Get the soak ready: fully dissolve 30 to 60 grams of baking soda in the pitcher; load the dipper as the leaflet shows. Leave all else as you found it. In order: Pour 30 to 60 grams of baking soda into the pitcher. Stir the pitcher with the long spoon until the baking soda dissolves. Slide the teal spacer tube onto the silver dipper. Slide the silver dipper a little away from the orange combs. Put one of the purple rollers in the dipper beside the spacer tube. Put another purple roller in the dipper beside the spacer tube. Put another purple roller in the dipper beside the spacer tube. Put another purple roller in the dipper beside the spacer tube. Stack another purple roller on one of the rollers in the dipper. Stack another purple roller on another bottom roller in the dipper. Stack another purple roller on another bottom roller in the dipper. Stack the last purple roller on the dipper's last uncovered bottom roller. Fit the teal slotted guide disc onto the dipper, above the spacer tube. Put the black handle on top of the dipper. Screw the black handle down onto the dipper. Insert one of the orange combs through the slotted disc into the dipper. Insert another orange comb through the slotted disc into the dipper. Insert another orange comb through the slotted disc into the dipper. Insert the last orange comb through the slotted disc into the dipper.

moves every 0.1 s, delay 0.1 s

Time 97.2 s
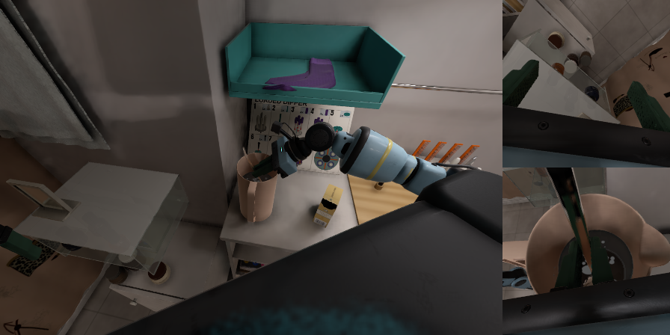C545 R499606351424565502502500600012e605576307 L384589278500600500407500463110e356548207

R500500500
hold
hold
hold
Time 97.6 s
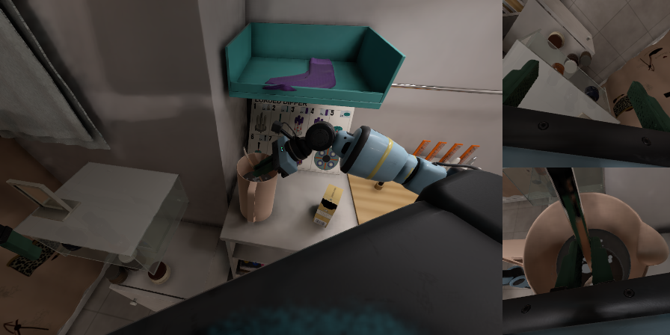C545 R499606351424565502502499600012e605576307 L384589278500600500407500463110e356548207

hold
hold
hold
R496499505502500502500e499499501
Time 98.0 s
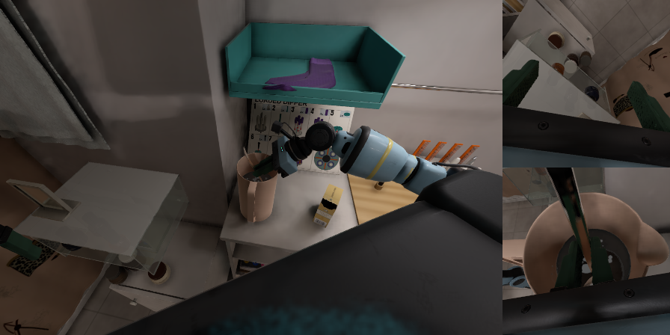C545 R499606351424565502502500600012e605576307 L384589278500600500407500463110e356548207

R492497508505500505500
R488491506504500508500
R485487501501500509500
R486487496498500509500
